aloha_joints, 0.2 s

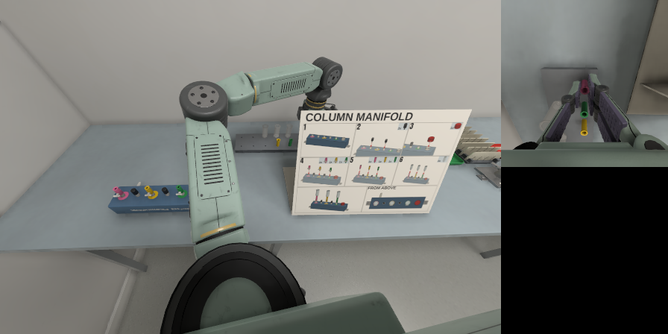R joints -10 108 92 84 73 90 25, 702 -313 49, 1 0 -100, -99 16 -1, 12. Torso joints 600. Base. Head -10 50. Camera 232 -14 486, 64 -11 -76, -18 -98 0
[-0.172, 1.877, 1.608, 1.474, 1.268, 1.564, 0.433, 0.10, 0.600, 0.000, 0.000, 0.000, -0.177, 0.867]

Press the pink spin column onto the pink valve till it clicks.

[-0.172, 1.877, 1.608, 1.474, 1.268, 1.564, 0.433, 0.00, 0.600, 0.000, 0.000, 0.000, -0.177, 0.867]
